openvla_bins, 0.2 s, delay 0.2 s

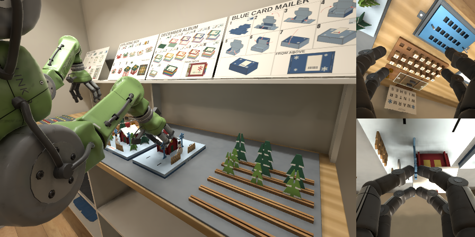R -50 84 630, 36 60 71, -82 -15 55, 1, tips 19 -8 145, 18 9 146, -18 7 145, -18 -7 146. L -476 -104 864, 5 88 47, -99 -1 11, 85, tips 18 50 147, 18 -51 146, -18 -51 146, -18 51 146. Base. Camera 348, -5 -96 -27

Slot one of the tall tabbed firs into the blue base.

128 128 128 128 128 128 19 128 128 128 128 129 128 128 130 128 128 126 128 128 128 128 128 128 128 171 128 128 128 128 128 128 128 128 128 128 128 128 128 128 128
